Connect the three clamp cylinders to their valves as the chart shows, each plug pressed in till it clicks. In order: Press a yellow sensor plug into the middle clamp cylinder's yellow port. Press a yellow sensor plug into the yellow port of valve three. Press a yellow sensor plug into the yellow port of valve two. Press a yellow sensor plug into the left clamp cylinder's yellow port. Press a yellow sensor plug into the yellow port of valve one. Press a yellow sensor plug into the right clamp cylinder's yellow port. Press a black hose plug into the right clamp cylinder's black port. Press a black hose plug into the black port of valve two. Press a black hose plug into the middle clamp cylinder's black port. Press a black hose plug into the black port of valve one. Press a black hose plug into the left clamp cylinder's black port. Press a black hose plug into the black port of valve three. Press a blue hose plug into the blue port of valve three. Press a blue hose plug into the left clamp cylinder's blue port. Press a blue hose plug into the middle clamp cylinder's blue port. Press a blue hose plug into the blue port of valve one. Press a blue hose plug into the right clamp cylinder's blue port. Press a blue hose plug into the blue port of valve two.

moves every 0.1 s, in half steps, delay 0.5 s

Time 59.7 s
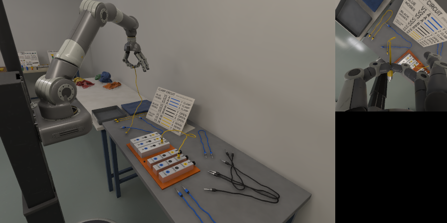C523 R444563597502600504596499474000t500487658i530594676m500508661r470594676e420486499

R500444500504506499500
R500460500502506500500
R500472500502504500500
R502488500
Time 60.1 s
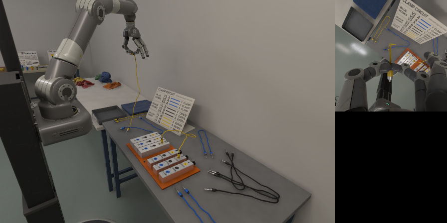C523 R444540597503600507593500464000t500487658i530594676m500508661r470594676e417484497

hold
hold
hold
hold
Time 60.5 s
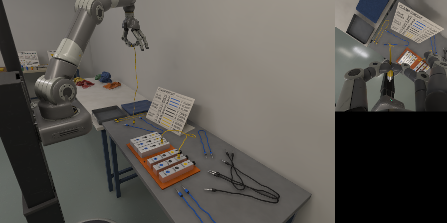C523 R444528597504599510591501459000t500487658i530594676m500508661r470594676e415484498

hold
hold
hold
hold
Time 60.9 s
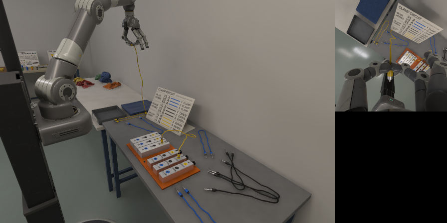C523 R444528597504599510591501459000t500487658i530594676m500508661r470594676e415484498

hold
hold
hold
hold
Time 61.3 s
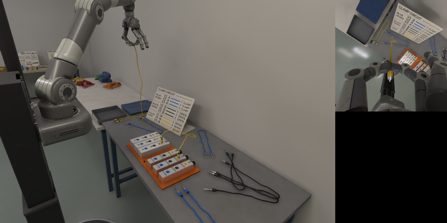C523 R444528597504599510591501459000t500487658i530594676m500508661r470594676e415484498

hold
hold
hold
hold
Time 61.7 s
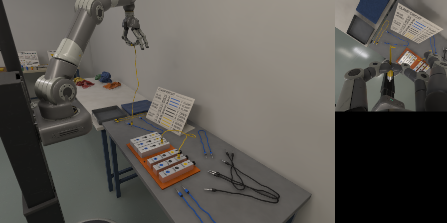C523 R444528597504599510591501459000t500487658i530594676m500508661r470594676e415484498

hold
hold
hold
hold
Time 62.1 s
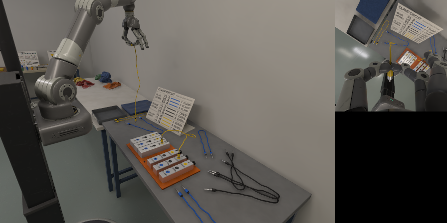C523 R444528597504599510591501459000t500487658i530594676m500508661r470594676e415484498

hold
hold
hold
hold
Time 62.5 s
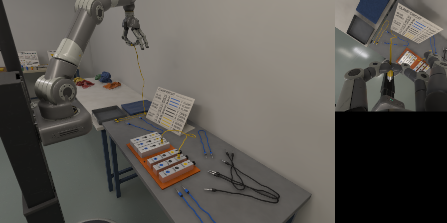C523 R444528597504599510591501459000t500487658i530594676m500508661r470594676e415484498

hold
hold
hold
hold
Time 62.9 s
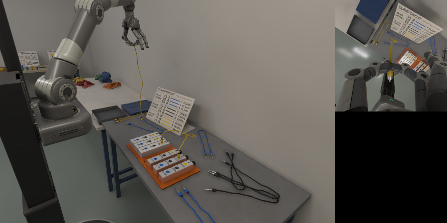C523 R444528597504599510591501459000t500487658i530594676m500508661r470594676e415484498

hold
hold
hold
hold
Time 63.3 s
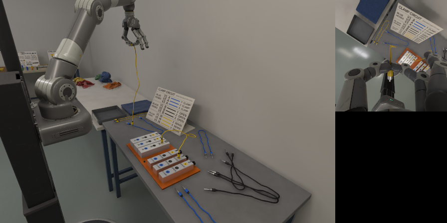C523 R444528597504599510591501459000t500487658i530594676m500508661r470594676e415484498

hold
hold
hold
hold
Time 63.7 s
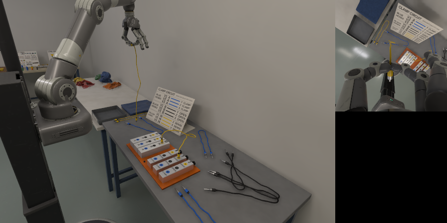C523 R444528597504599510591501459000t500487658i530594676m500508661r470594676e415484498

hold
hold
hold
hold
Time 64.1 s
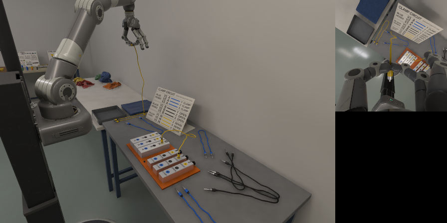C523 R444528597504599510591501459000t500487658i530594676m500508661r470594676e415484498

hold
hold
hold
hold
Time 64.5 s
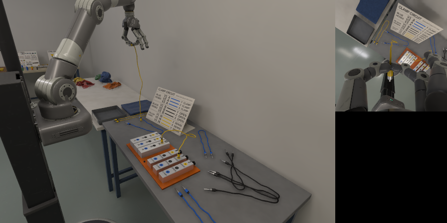C523 R444528597504599510591501459000t500487658i530594676m500508661r470594676e415484498

hold
hold
hold
hold
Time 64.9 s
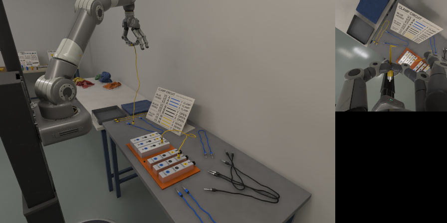C523 R444528597504599510591501459000t500487658i530594676m500508661r470594676e415484498

hold
hold
hold
hold
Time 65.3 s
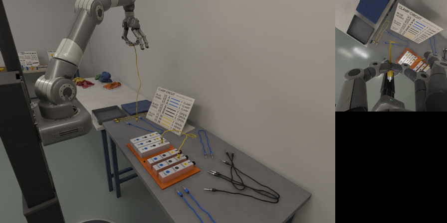C523 R444528597504599510591501459000t500487658i530594676m500508661r470594676e415484498

hold
hold
hold
hold
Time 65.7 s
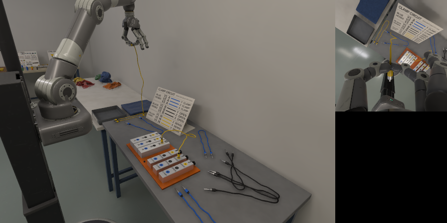C523 R444528597504599510591501459000t500487658i530594676m500508661r470594676e415484498

hold
hold
hold
hold
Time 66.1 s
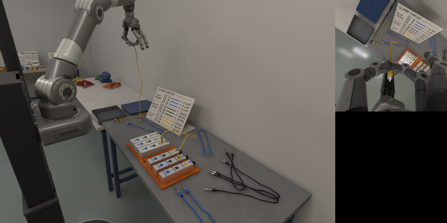C523 R444528597504599510591501459000t500487658i530594676m500508661r470594676e415484498

hold
hold
hold
hold
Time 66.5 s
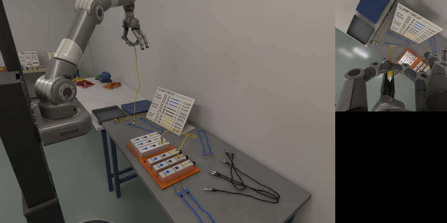C523 R444528597504599510591501459000t500487658i530594676m500508661r470594676e415484498

hold
hold
hold
hold
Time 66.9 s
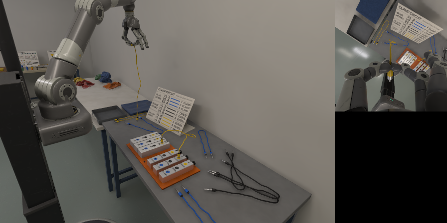C523 R444528597504599510591501459000t500487658i530594676m500508661r470594676e415484498

hold
hold
hold
hold
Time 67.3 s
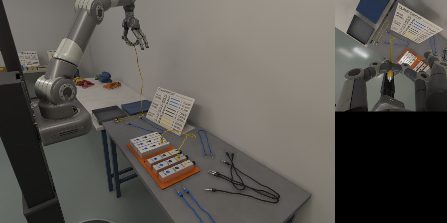C523 R444528597504599510591501459000t500487658i530594676m500508661r470594676e415484498

hold
hold
hold
hold
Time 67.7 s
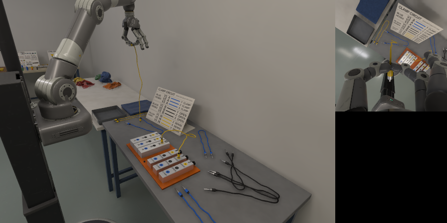C523 R444528597504599510591501459000t500487658i530594676m500508661r470594676e415484498

hold
hold
hold
hold
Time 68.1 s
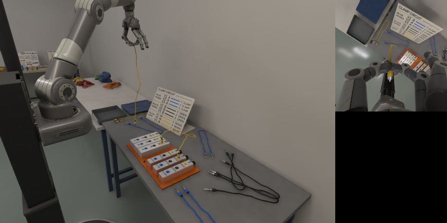C523 R444528597504599510591501459000t500487658i530594676m500508661r470594676e415484498

hold
hold
hold
hold
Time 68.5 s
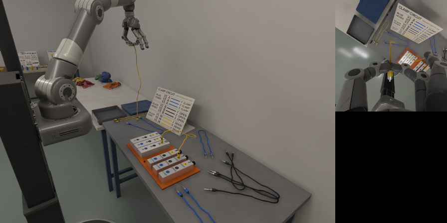C523 R444528597504599510591501459000t500487658i530594676m500508661r470594676e415484498

hold
hold
hold
hold
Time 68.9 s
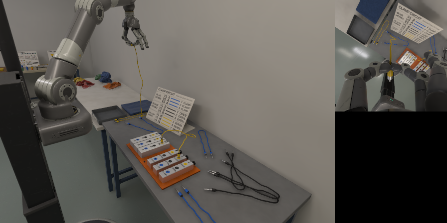C523 R444528597504599510591501459000t500487658i530594676m500508661r470594676e415484498

hold
hold
hold
hold
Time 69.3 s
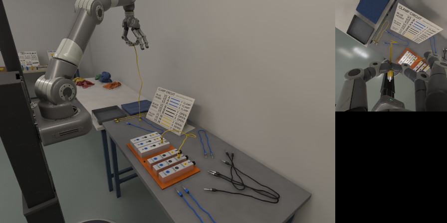C523 R444528597504599510591501459000t500487658i530594676m500508661r470594676e415484498

hold
hold
hold
hold
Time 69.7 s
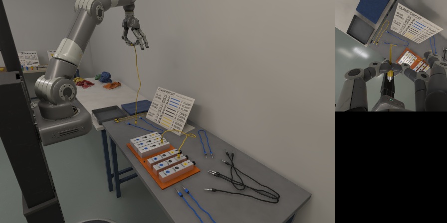C523 R444528597504599510591501459000t500487658i530594676m500508661r470594676e415484498

hold
hold
hold
hold
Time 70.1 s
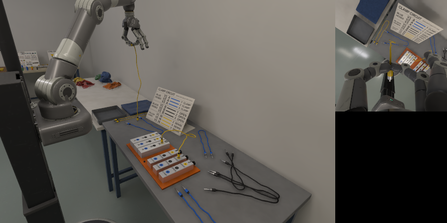C523 R444528597504599510591501459000t500487658i530594676m500508661r470594676e415484498

hold
hold
hold
hold
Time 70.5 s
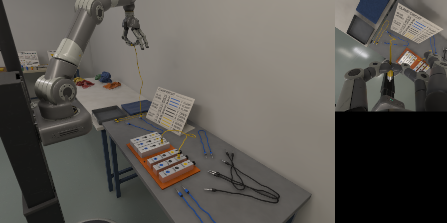C523 R444528597504599510591501459000t500487658i530594676m500508661r470594676e415484498

hold
hold
hold
hold
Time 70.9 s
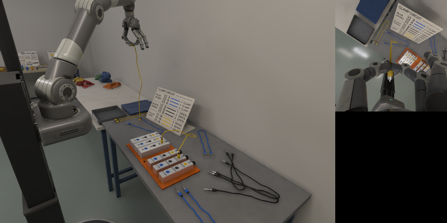C523 R444528597504599510591501459000t500487658i530594676m500508661r470594676e415484498

hold
hold
hold
hold
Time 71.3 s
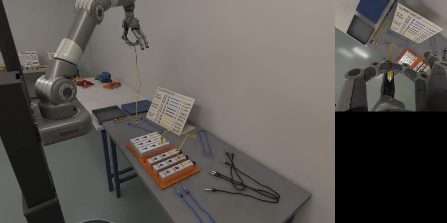C523 R444528597504599510591501459000t500487658i530594676m500508661r470594676e415484498

hold
hold
hold
hold
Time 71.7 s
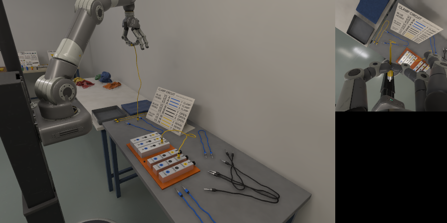C523 R444528597504599510591501459000t500487658i530594676m500508661r470594676e415484498

hold
hold
hold
hold
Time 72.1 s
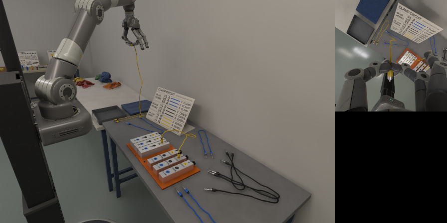C523 R444528597504599510591501459000t500487658i530594676m500508661r470594676e415484498

hold
R497500480496502501500
R493500459492504501500
R489498433492508503500
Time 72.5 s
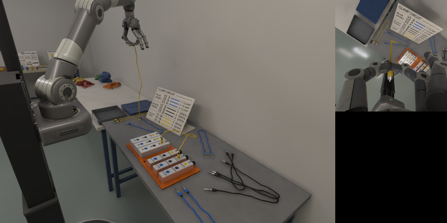C523 R444528597504599510591501459000t500487658i530594676m500508661r470594676e415484498

R486498413490510504500
R483496397488512504500
R485500393488514504500
R492522398489514506500
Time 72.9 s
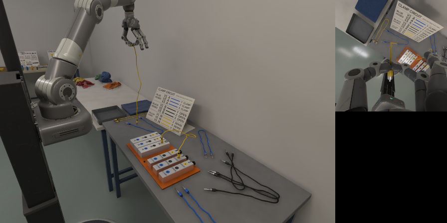C523 R444528593503600507591500458000t500487658i530594676m500508661r470594676e414482495

R501546409489514506500
R517576441491514506500
R526598472495510505500
R532610495497508505500
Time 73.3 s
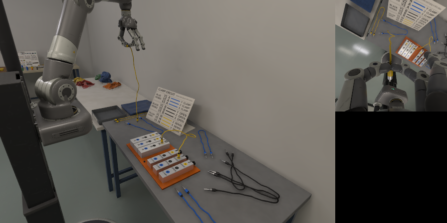C523 R441528574501600501587500451000t500487658i530594676m500508661r470594676e411474483

R534608507501506504500
R536606512504506501500
R536606512508508501500
R534608513512510500500
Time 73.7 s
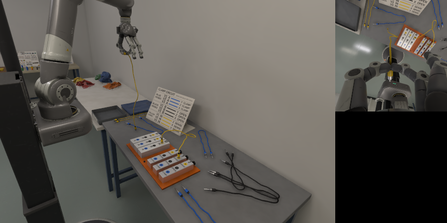C523 R443544557497600495581500442000t500487658i530594676m500508661r470594676e407468470

R532608513514510500500
R528608512514510498500e533518517
R524610508515510495500
R517610507517510495500
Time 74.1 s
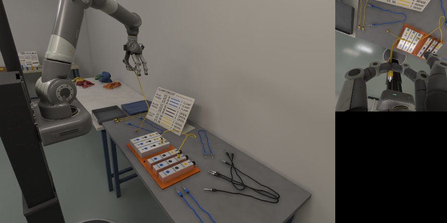C523 R449565559494600496579502438000t500487658i530594676m500508661r470594676e412471474

R511610504517512493500
R508606501519512491500
R508600501520512489500
R510586498522512486500
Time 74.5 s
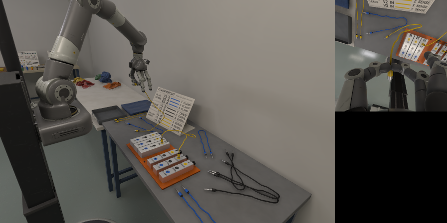C523 R456590562494600505574508433000t500487658i530594676m500508661r470594676e419475480

R512570500524514484500
R516554501525514482500
R520538501527514479500
R526526496527514477500
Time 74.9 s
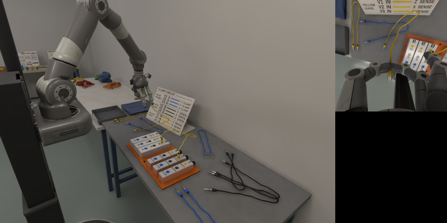C523 R459617562501598519568513427000t500487658i530594676m500508661r470594676e425480486

R527518492527514477500
R526514486524516476500
R525512482522516474500
R525510478520516472500e477522544
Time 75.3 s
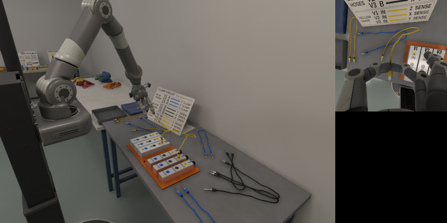C523 R463630563516592535562519424000t500487658i530594676m500508661r470594676e427483490

R526510474518516471500e478528550
R525510470515514469500e484536553
R525508468513514468500e487546555
R525506468512512464500e485554559
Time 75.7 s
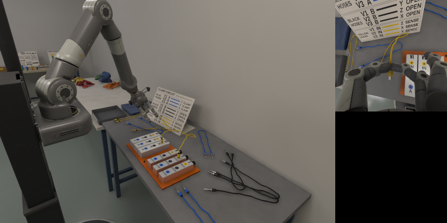C523 R468633560533582546557522421000t500487658i530594676m500508661r470594676e426485493

R527506467510512462500e486564565
R525506464508510460500
R524504460505510459500
R523508454505508459500
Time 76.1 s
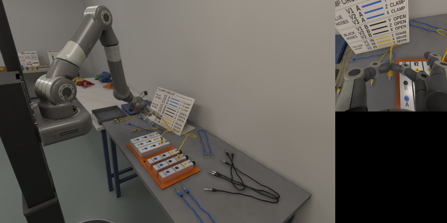C523 R475635554554567551553520417000t500487658i530594676m500508661r470594676e423491503

R524514449505506459500
R525534453504504463500e519628554
R522556462505504469500e533642541
R519576477506502477500
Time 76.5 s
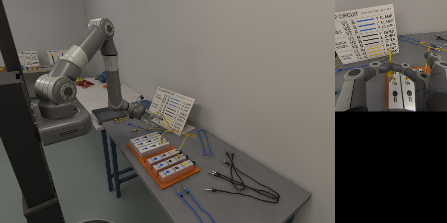C523 R481636545573547549551511414000t500487658i530594676m500508661r470594676e421503515

R515586494506498485500
R515574508508496489500
R520558513509496492500
R522538511507498495500
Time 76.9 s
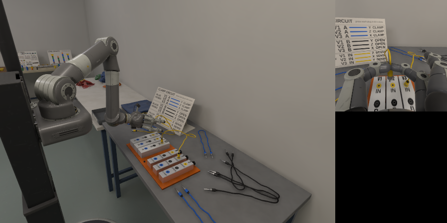C523 R486641535585524547549499413000t500487658i530594676m500508661r470594676e422525528

R520520509506500497500
R511508506502500498500
hold
hold
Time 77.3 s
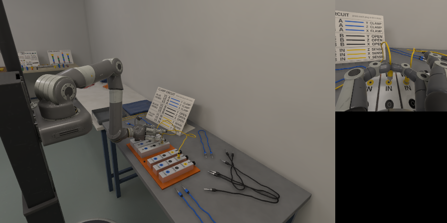C523 R490657534586511549550498413000t500487658i530594676m500508661r470594676e424554533

hold
hold
hold
hold
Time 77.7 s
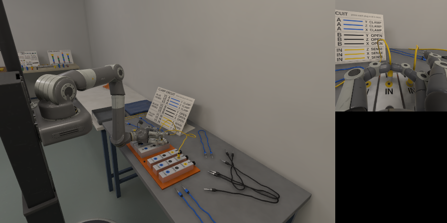C523 R494661536586507550550500414000t500487658i530594676m500508661r470594676e426563533

R500502500
R498506502502500500500
R498510502504500497500
R498510502
R498510500
R496510499
R495508497
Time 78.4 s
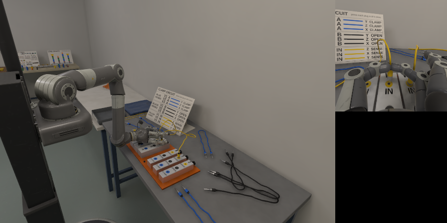C523 R494661536586508550550499414000t500487658i530594676m500508661r470594676e426563533

R493504493498500502500
R489504492
R486504490499500504500
R486506488t500518489m500474480e502498500
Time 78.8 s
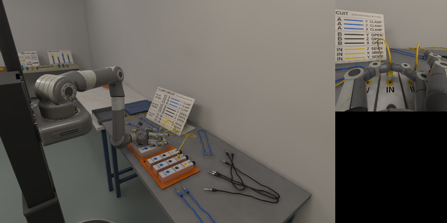C523 R493663536586506550550500413000t500487658i530594676m500508661r470594676e425566533

R486506488497500505500e502496500
R486506490e502496500
R489506492495500505500e500494500
R491508491493500505500m500472479e502492500
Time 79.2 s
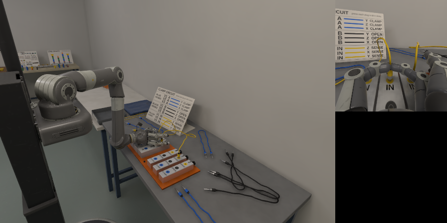C523 R492664535586506550550500414000t500486658i530594676m500508661r470594676e425566533

R493510493492500503500
R493510495492500503500
R495512497490500504500
R497510496490500504500
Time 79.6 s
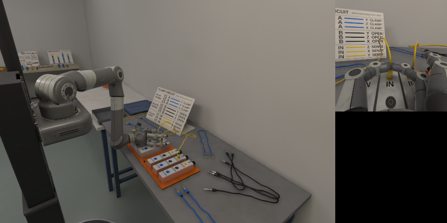C523 R491664534586508550550500414000t500487659i530594676m500508662r470594676e425565533

R495510497493500505500
R495510495493500505500
R495512495492500503500
R495512495492500503500t500519486
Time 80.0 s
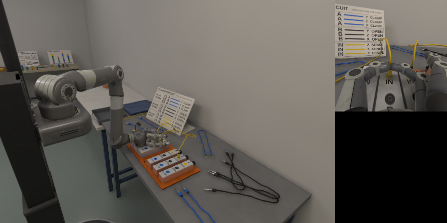C523 R490664534586511550550497414000t500486660i530594676m500508662r470594676e425564533

hold
hold
R497504496500500502500i500501500r500501500
R498498498t500512490i500508497m500481485r500508497
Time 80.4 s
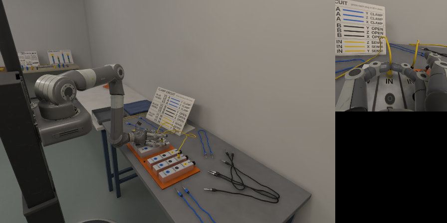C523 R490665534586515549550494414000t500486660i530594676m500508662r470594676e426562533

R491492493495500507500t500500496i500519490m500499494r500519490
R480486489490500514500t500490498i500523486m500513498r500523486
R471474482487502520500t500489498i500519487m500515498r500519487
R467464481486502529500i500514489m500514501r500514489
